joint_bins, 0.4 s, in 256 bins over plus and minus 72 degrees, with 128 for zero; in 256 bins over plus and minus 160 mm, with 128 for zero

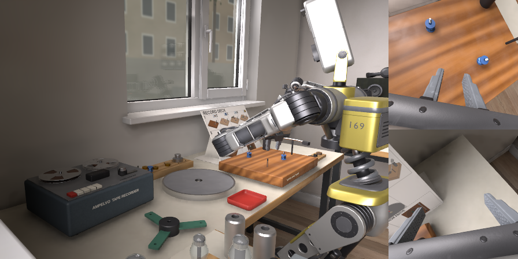R joints 77 67 -63 97 -116 79 41, 549 -404 952, 54 -13 -83, -24 -97 0, 110. L joints 57 18 -73 132 -137 98 66, 324 -35 849, 37 -34 -87, -53 -84 10, 35. Torso joints 317. Base. Camera -435 1052 1172, 76 -62 -19, -63 -77 1

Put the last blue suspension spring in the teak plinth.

128 128 128 128 128 128 128 255 125 154 146 125 144 131 132 82 128 128 128 128
